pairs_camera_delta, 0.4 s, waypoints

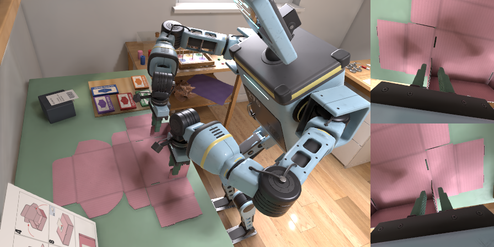R -121 10 1032, -18 76 62, -38 -64 67, 30. L -40 153 880, -19 76 63, -33 -65 69, 30. Base. Camera 760, 10 -75 -65

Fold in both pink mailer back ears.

R: position x=-27 y=-36 z=-24 grip=+30 | L: position x=-16 y=-15 z=-46 rotation rx=-0.2 ry=+0.0 rz=+0.0 grip=+30 | base forward=+0 left=+0 turn_left=+0.0
